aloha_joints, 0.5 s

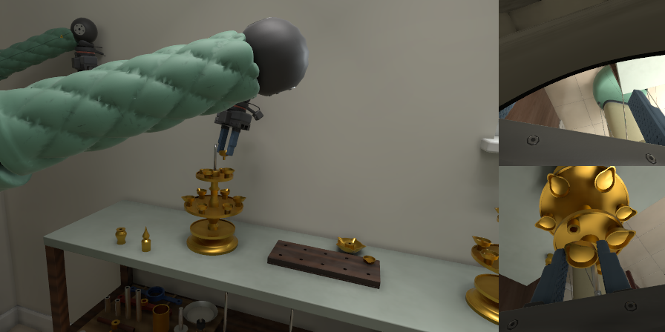R joints 112 27 -107 90 -57 93 55, 776 -48 291, -28 -2 -96, 5 -100 1, 33. L joints 125 80 -95 115 -71 114 -142, 561 522 430, 0 0 -100, 0 -100 0, 110. Torso joints 609. Base. Camera 150 -852 500, 65 72 -24, 75 -66 6
[2.190, 1.403, -1.661, 2.007, -1.246, 1.989, -2.473, 1.00, 1.962, 0.469, -1.872, 1.567, -0.998, 1.620, 0.968, 0.30, 0.609, 0.000, 0.000, 0.000]

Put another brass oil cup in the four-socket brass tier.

[2.191, 1.403, -1.661, 2.008, -1.245, 1.990, -2.473, 1.00, 1.946, 0.467, -1.875, 1.584, -1.009, 1.584, 1.009, 0.00, 0.610, 0.000, 0.000, 0.000]
